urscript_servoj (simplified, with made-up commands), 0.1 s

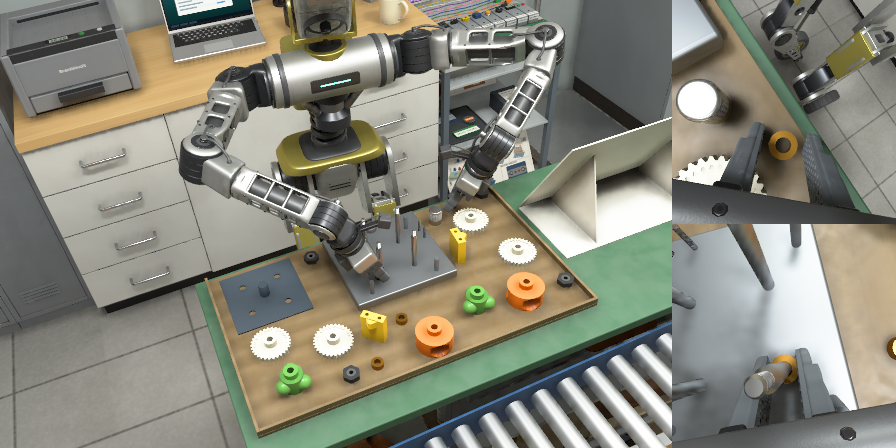R joints 96 26 -109 79 -58 56 -55, 504 -31 48, -5 47 -88, 99 11 0, 22. L joints 104 64 -122 116 -63 66 -89, 318 207 25, -29 -37 -88, -78 63 0, 35. Torso joints 412. Base. Camera 1457 -288 1065, -74 14 -66, 26 96 -9
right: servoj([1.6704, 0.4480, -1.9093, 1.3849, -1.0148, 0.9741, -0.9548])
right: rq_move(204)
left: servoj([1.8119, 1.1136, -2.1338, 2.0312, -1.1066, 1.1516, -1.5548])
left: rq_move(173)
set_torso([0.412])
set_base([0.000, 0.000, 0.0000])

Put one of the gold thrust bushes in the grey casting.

right: servoj([1.6727, 0.4420, -1.9111, 1.3790, -1.0143, 0.9824, -0.9511])
right: rq_move(173)
left: rq_move(226)
